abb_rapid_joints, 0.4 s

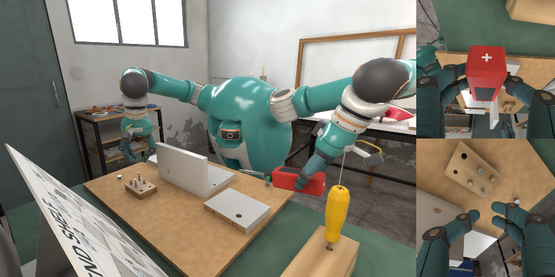R joints 131 33 -88 66 106 -102 110, 552 -35 116, -6 -24 -97, 64 -75 15, 16, tips 0 -17 146, 12 16 146, -12 16 146. L joints 96 114 -67 97 -48 89 9, 416 430 143, 0 -40 -91, 100 1 -1, 35, tips 0 26 144, 12 -26 146, -12 -26 146. Torso joints 390. Base. Camera 874 567 391, -69 -64 -32, -67 74 -3
T_ROB_R: MoveAbsJ [131.4,32.5,-88.3,66.4,106.2,-102.0,110.4], vmax, fine, tool0;
T_ROB_R: g_MoveTo 15.7;
T_ROB_R: Set_thumb [0.0,-16.8,145.6];
T_ROB_R: Set_index [11.5,16.0,146.3];
T_ROB_R: Set_middle [-11.5,16.1,146.4];
T_ROB_L: MoveAbsJ [96.3,114.1,-67.0,96.8,-48.3,88.6,9.3], vmax, fine, tool0;
T_ROB_L: g_MoveTo 35.5;
T_ROB_L: Set_thumb [0.0,26.2,144.3];
T_ROB_L: Set_index [11.5,-26.5,145.8];
T_ROB_L: Set_middle [-11.5,-26.4,146.1];
Set_torso [389.8];
Set_base [0.0,0.0,0.0];

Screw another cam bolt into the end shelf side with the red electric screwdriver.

T_ROB_R: MoveAbsJ [128.7,31.8,-89.2,65.9,105.1,-100.5,113.8], vmax, fine, tool0;
T_ROB_R: g_MoveTo 16.4;
T_ROB_R: Set_thumb [0.0,-17.2,145.7];
T_ROB_R: Set_index [11.5,16.5,146.4];
T_ROB_R: Set_middle [-11.5,16.6,146.6];
T_ROB_L: MoveAbsJ [96.3,114.1,-67.0,96.7,-48.1,88.7,9.2], vmax, fine, tool0;
T_ROB_L: g_MoveTo 21.0;
T_ROB_L: Set_thumb [0.0,-3.0,132.3];
T_ROB_L: Set_index [11.5,-0.8,136.9];
T_ROB_L: Set_middle [-11.5,0.4,136.2];
